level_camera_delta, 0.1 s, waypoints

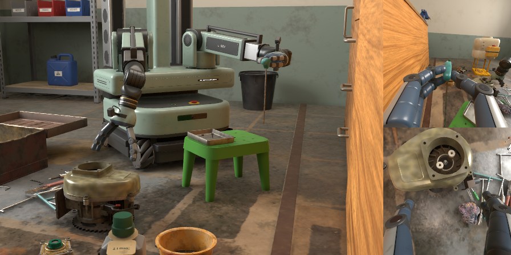R -248 393 1461, -26 92 -28, -87 -10 48, 126, tips 0 -75 146, 12 75 146, -12 74 146. L 269 117 1644, -38 0 -93, -93 0 38, 5, tips 0 13 145, 12 -10 145, -12 -8 146. Camera 585, 0 21 98, 100 0 0

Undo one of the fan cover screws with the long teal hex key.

R500572544486519524500t500501500i500500500m500500500 L500500500500500501495t500483492i500516492m500515492
